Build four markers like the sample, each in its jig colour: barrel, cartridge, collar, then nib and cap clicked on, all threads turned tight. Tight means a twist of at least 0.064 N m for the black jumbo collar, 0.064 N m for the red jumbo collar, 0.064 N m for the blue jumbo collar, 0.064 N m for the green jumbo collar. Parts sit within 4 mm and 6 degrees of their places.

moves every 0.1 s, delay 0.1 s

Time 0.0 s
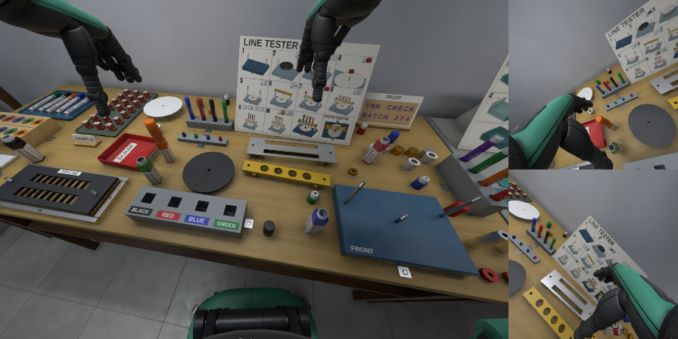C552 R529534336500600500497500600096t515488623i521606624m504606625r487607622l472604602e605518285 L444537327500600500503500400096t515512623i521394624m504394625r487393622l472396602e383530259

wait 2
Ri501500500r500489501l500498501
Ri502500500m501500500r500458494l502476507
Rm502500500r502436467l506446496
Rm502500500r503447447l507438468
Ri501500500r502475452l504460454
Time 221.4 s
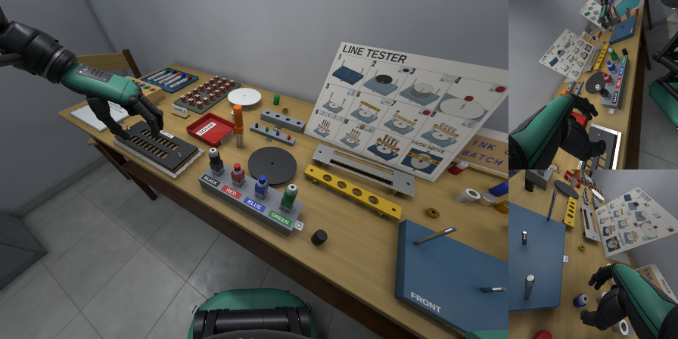C551 R658589275500600500451500587047t515516625i524577625m506578625r491541566l479539560e621534191 L439561328500600500403500475047t515484624i524423625m507422626r490460566l479461560e380526251

L475496501500481500500
L475497500499482500500
L475497501500482500500
L475497501500481501500
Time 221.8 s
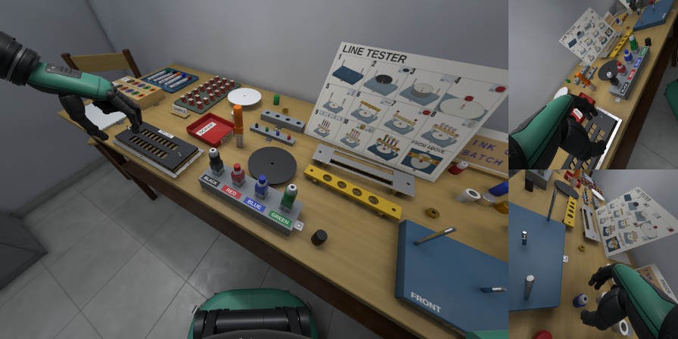C551 R658589275500600500451500587047t515516625i524577625m506578625r491541566l479539560e621534191 L428560328501600500414501449047t515484624i524423625m507422626r490460566l479461560e377528242

L476496500500481501500
R500500500 L476496500500481500500
L475497501500481500500
L474497501500482500500
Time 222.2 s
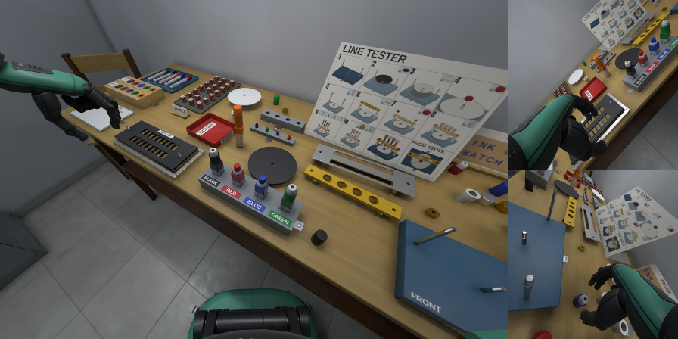C551 R658589275500600500451500587047t515516625i524577625m506578625r491541566l479539560e621534191 L417558328500600500432500427047t515484624i524423625m507422626r490460566l479461560e375529234

L475497500500482500500
L475497500500481501500
L475497501500481501500
L476497501500482500500
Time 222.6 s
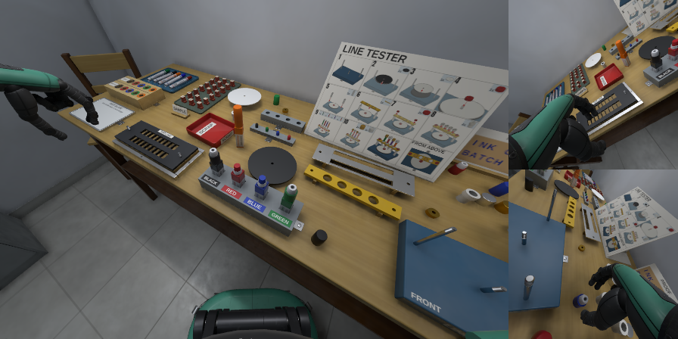C551 R658589275500600500451500587047t515516625i524577625m506578625r491541566l479539560e621534191 L406557328500600500455500411047t515484624i524423625m507422626r490460566l479461560e375530229

L477497500500483500500
L479497500500484500500
L484498500500488500500
L490499500500492501500
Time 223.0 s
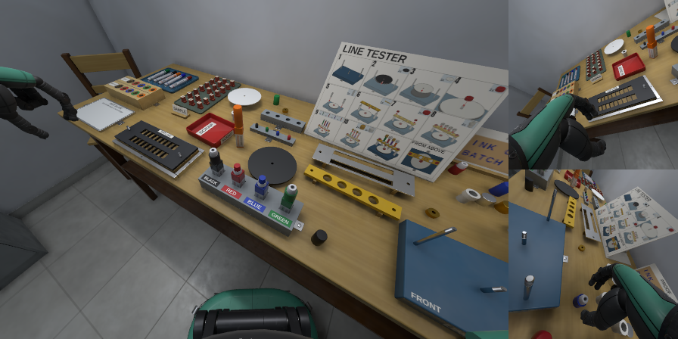C551 R658589275500600500451500587047t515516625i524577625m506578625r491541566l479539560e621534191 L396556329501600500479501402047t515484624i524423625m507422626r490460566l479461560e375530225

L495499500500496501500
hold
hold
hold
R500506500
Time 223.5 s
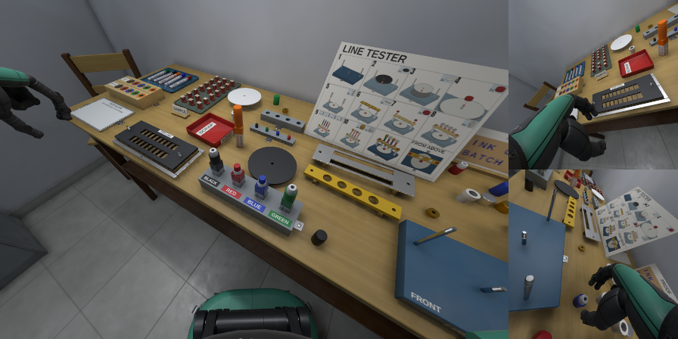C551 R658589275500600500451500587047t515516625i524577625m506578625r491541566l479539560e621534191 L394556329500600500484500401047t515484624i524423625m507422626r490460566l479461560e375530225

R500513500
R500519500
R500522500
R500520500
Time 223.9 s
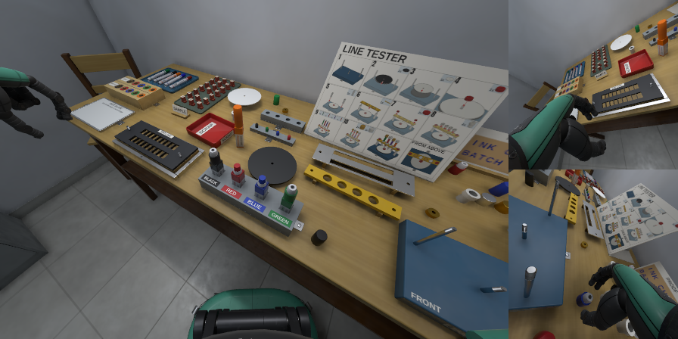C551 R658596275499600499451500587047t515516625i524577625m506578625r491541566l479539560e622535192 L394556329500600500484500401047t515484624i524423625m507422626r490460566l479461560e375530225

R500515500
R500508500
hold
hold
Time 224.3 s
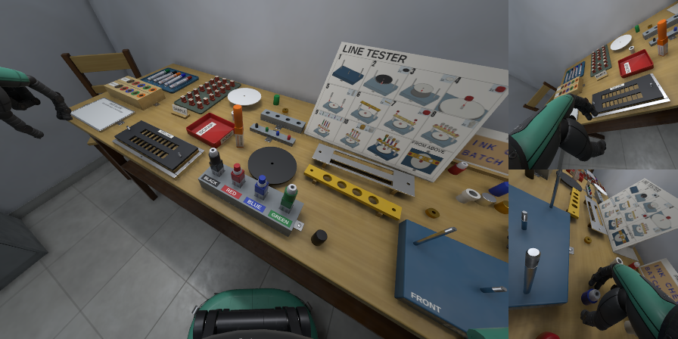C551 R658601275500600500451500587047t515516625i524577625m506578625r491541566l479539560e622536193 L394556329500600500484500401047t515484624i524423625m507422626r490460566l479461560e375530225

hold
Rt500506500i499495500m500495500
hold
Ri500495500m500495500
Rt500505500i500495500m500495500
Rt500505500i500495500m500495500
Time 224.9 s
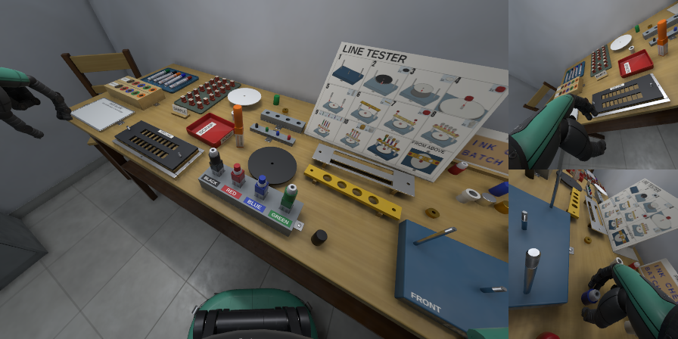C551 R658601275500600500451500587037t515521625i523573625m506573625r491541566l479539560e622536193 L394556329500600500484500401047t515484624i524423625m507422626r490460566l479461560e375530225

Rt500505500i500495500m500495500
Rt500506500i500495500m500494500
Rt500506500i500495500m500495500
Rt500506500i500495500m500494500
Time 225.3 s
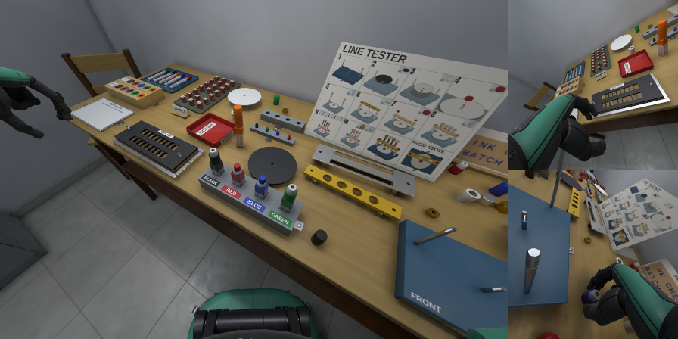C551 R658601275500600500451500587027t515526625i524567625m506568626r491541566l479539560e622536193 L394556329500600500484500401047t515484624i524423625m507422626r490460566l479461560e375530225

Rt500501500i500499500m500499500
Rt501507498i500497499m500497499r499500499l500500499
Rt501513496i499495498m500495497r499500497l500500497
Rt502516495i499493498m500493497l501500497
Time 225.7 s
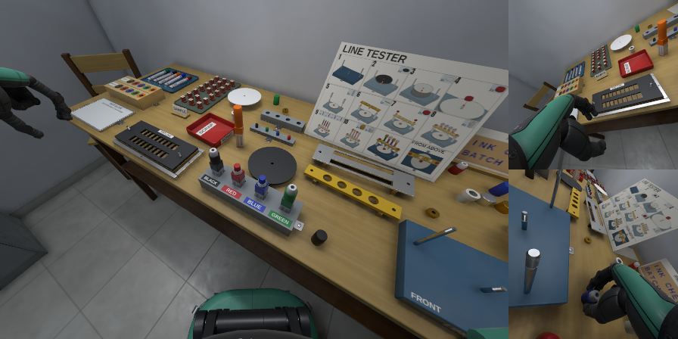C551 R658601275500600500451500587022t515528625i524565626m506565626r490541566l479539560e622536193 L394556329500600500484500401047t515484624i524423625m507422626r490460566l479461560e375530225

Rr500500497
Rt501515496i499492498m499492497r500500497l501501497
hold
R500495500r500500497
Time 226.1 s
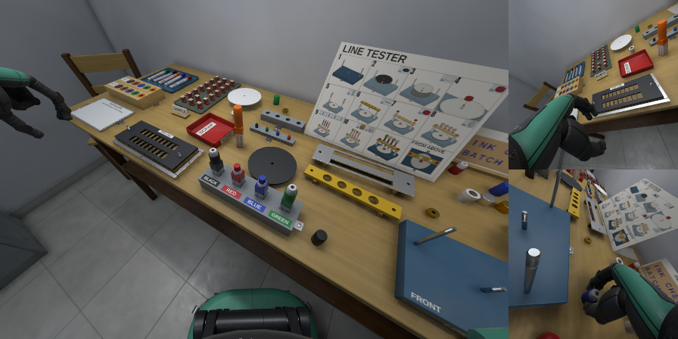C551 R658601275500600500451500587020t515530624i524565626m507564625r490540563l479539556e622536193 L394556329500600500484500401047t515484624i524423625m507422626r490460566l479461560e375530225

R499486500r500500497l500500498
R494476501500498500500
R485467503500494500500r500501497l500500498e497497495
R474463506500491500500
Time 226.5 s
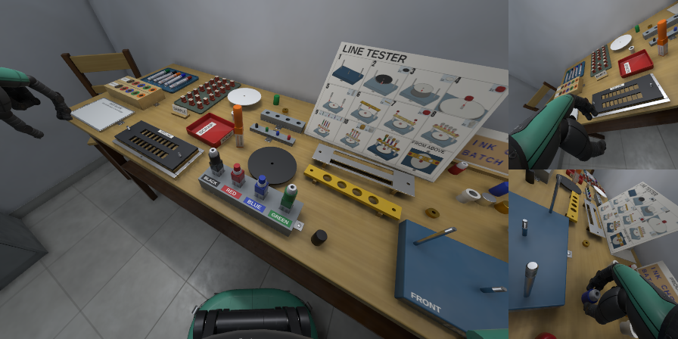C551 R657595275500600500450500587019t515530625i524564625m506564625r490540559l479540553e621535192 L394556329500600500484500401047t515484624i524423625m507422626r490460566l479461560e375530225

R466462509500489500500
R461466510500488501500r500501498l500501499
R457471511500487501500
R453476512500487501500
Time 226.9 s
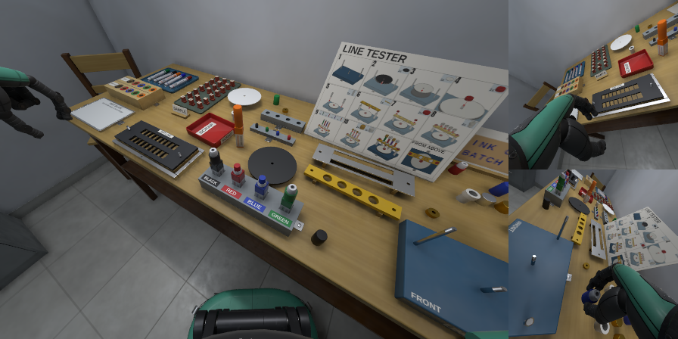C551 R646581278501600500439500579019t515530625i524564625m506564625r490541557l479540552e620533190 L394555329500600500484500401047t515484624i524423625m507422626r490460566l479461560e375530225

R451481512500487501500
R450484512500488501500i498492498r500501499l500501499
R449486512500488501500
R449487512500487501500e508502513
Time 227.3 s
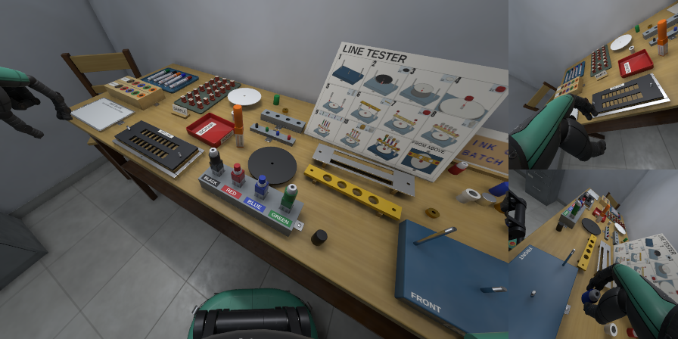C551 R622571283500600500424500565019t515530625i524564625m506564625r490542556l478541551e621531191 L394555329500600500484500401047t515484624i524423625m507422626r490460566l479461560e375530225

R449489512500487501500e510504518
R448490513500487501500
R448493513500488501500
R448495512500488501500
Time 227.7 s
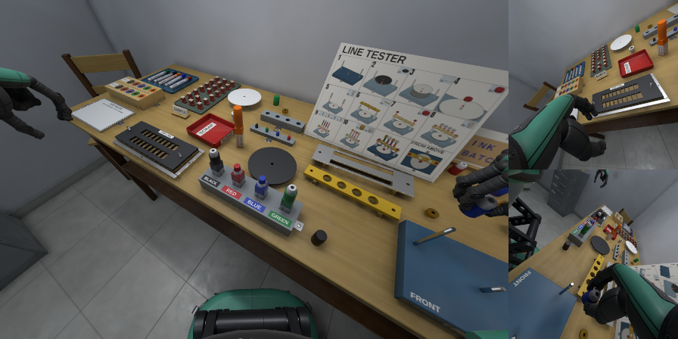C551 R600566289500600499413500548019t515530625i523564626m506564625r490543555l478542550e625532199 L394556329500600500484500401047t515484624i524423625m507422626r490460566l479461560e375530225

R448497512501488500500
R447498512501487500500
R447498512500487501500
R448499513500488501500
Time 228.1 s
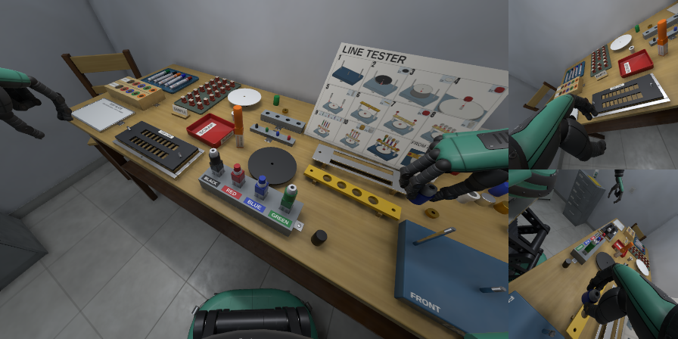C551 R577564294501600500405501531019t515530625i523564626m506564625r490543555l478542550e630530214 L394556329500600500484500401047t515484624i524423625m507422626r490460566l479461560e375530225

R448499513500488501500
R448498513501488501500
R448499512501488501500
R448499512500488501500
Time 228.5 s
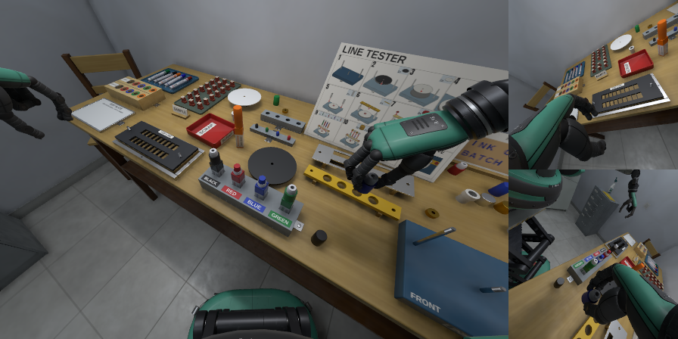C551 R554564300501600500401501513019t515530625i523564626m506564625r490543555l478542550e632530238 L394556329500600500484500401047t515484624i524423625m507422626r490460566l479461560e375530225

R448499513500487501500e481499561
R448499513501487500500
R448499513501488500500
R450500512500489501500
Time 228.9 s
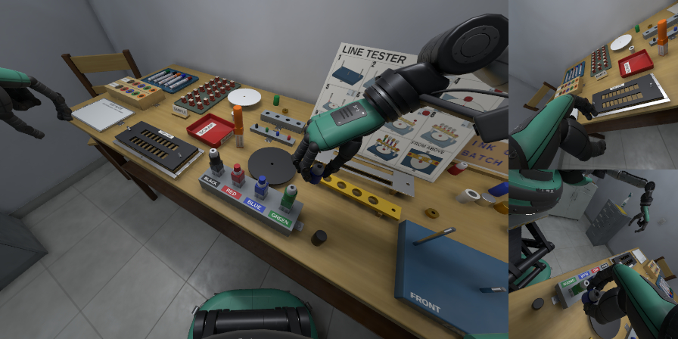C551 R534564304500600499400500496019t515530625i523564626m506564625r490543555l478542550e623530265 L394556329500600500484500401047t515484624i524423625m507422626r490460566l479461560e375530225

R454503512500489501500e465499543
R464506509501491501500
R479508506501495501500
R491507503501498501500
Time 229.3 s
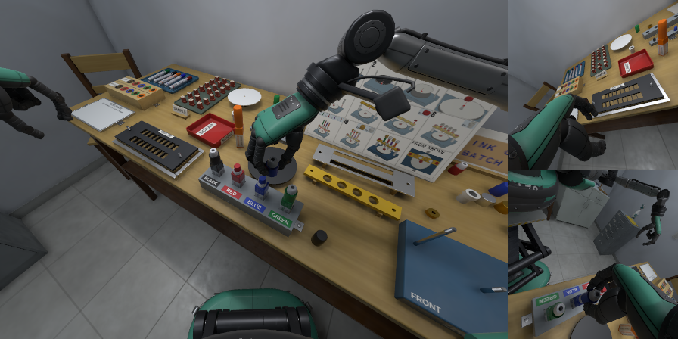C551 R511565309500600499403500477019t515530625i523564626m506564625r490543555l478542550e609530283 L394556329500600500484500401047t515484624i524423625m507422626r490460566l479461560e375530224

R496505501
hold
R500501501500500500500
R500500501
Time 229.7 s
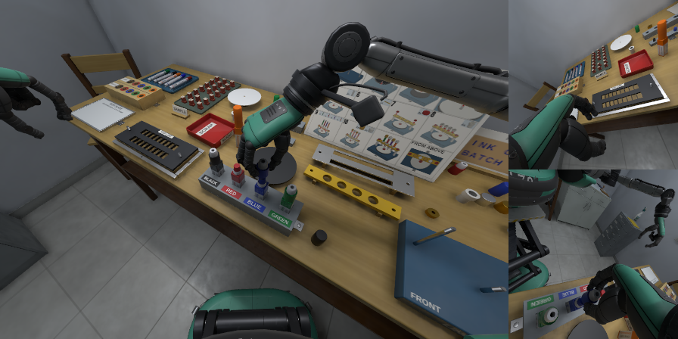C551 R508567310500600500403500476019t515530625i523564626m506564625r490543555l478542550e606531286 L394556329500600500484500401047t515484624i524423625m507422626r490460566l479461560e375530225

hold
Rt500515496m500493498
hold
hold
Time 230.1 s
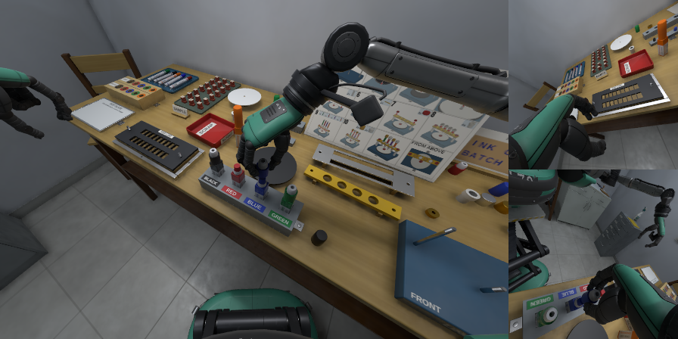C551 R508567310500600500403500476019t515530625i523564626m506564625r490543555l478542550e606531286 L394556329500600500484500401047t515484624i524423625m507422626r490460566l479461560e375530225

R501504500499500499500
R501508500497500499500
R500510500497500499500
R500509500
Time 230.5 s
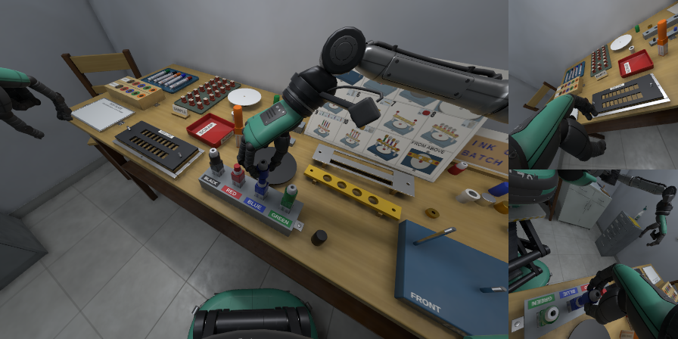C551 R508569310501600498403500476019t514530625i523564626m506564626r490543555l478542550e606532286 L394556329500600500484500401047t515484624i524423625m507422626r490460566l479461560e375530225

R500508500499500500500
R501507500
R500506500
R500505500
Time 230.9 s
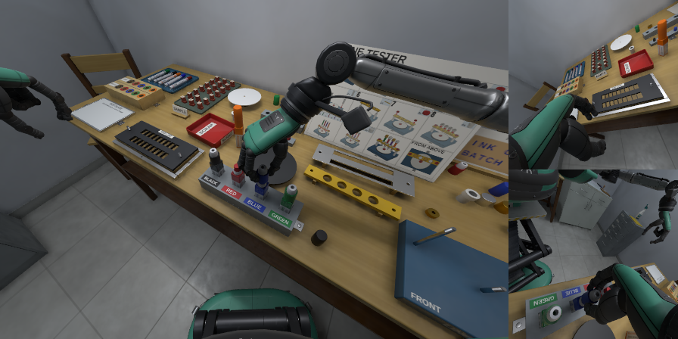C551 R508573310501600496403500475019t514530625i523564626m506564626r490543555l478542550e605534286 L394556329500600500484500401047t515484624i524423625m507422626r490460566l479461560e375530225

R500505500
R500504500
R500503500
R500503500
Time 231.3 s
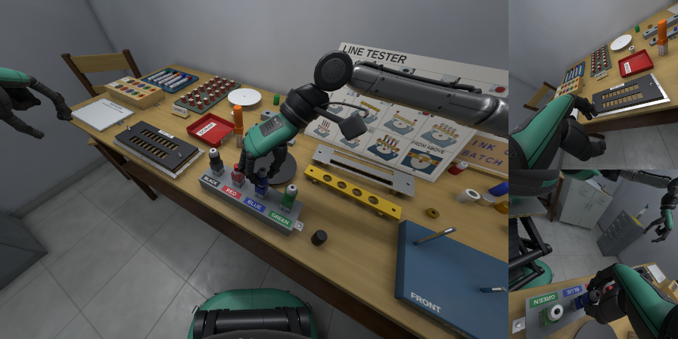C551 R508575310501600496403500475019t514530625i523564626m506564626r490543555l478542550e606534286 L394556329500600500484500401047t515484624i524423625m507422626r490460566l479461560e375530225

hold
Rt503515496m500492497
R500500499
hold
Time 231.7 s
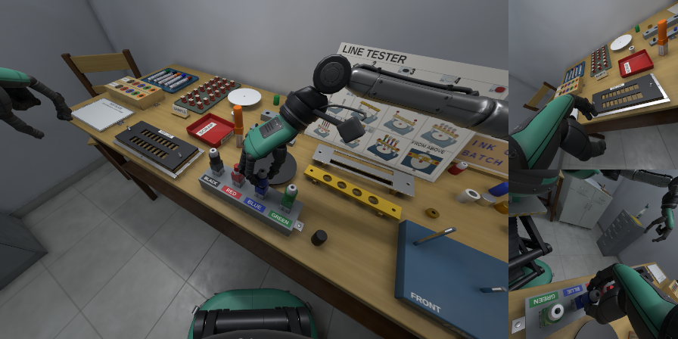C551 R508576310501600496403500476019t514530625i523564626m506564626r490543555l478542550e605535286 L394556329500600500484500401047t515484624i524423625m507422626r490460566l479461560e375530225

hold
hold
R500499500500503500500
R500499500500509499500
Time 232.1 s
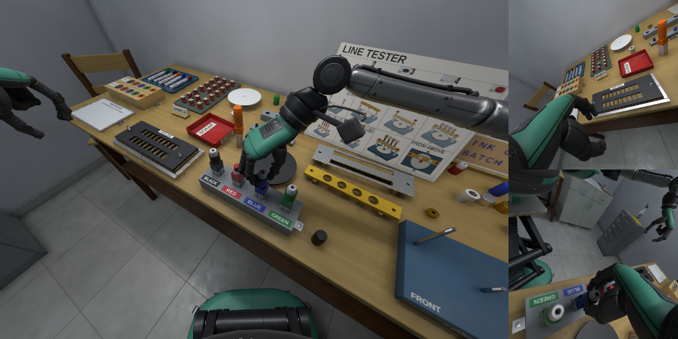C551 R508576310501600496403500476019t515529625i523564626m506564626r490543555l478542550e606535286 L394556329500600500484500401047t515484624i524423625m507422626r490460566l479461560e375530225

R500500500501526498500t501514496m500494497e512489490
R500500499501542498500
R500499499501548498500
R500499499500547498500 L500499500
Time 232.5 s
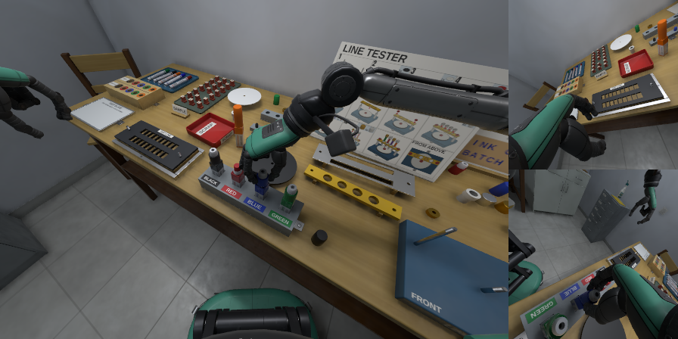C551 R508576310502600496401502512020t515529625i523564626m506564625r490543555l478542550e610531282 L394556329500600500484500401047t515484624i524423625m507422626r490460566l479461560e375530224

R499500499500548498500e495496504
R499500500501550498500
R500500501501552497500
R500500501500553497500
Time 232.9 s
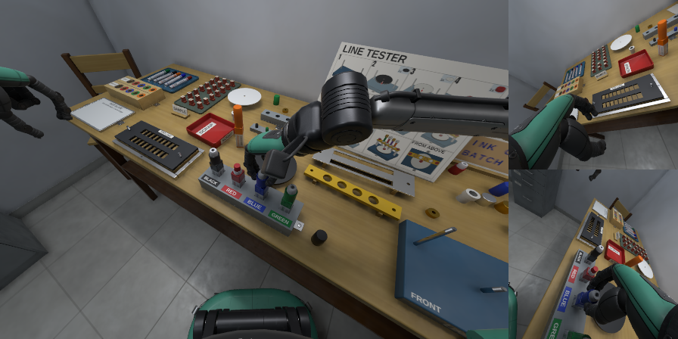C551 R508576310501600496434504575020t514529625i523564626m506564625r490543555l478542550e609528283 L394556329500600500484500401047t515484624i524423625m507422626r490460566l479461560e375530225

R499500500500554497500e454488531
R500500500501555496500e448485530
R500501500500554496500e445473523
R500501500500554496500e445461515
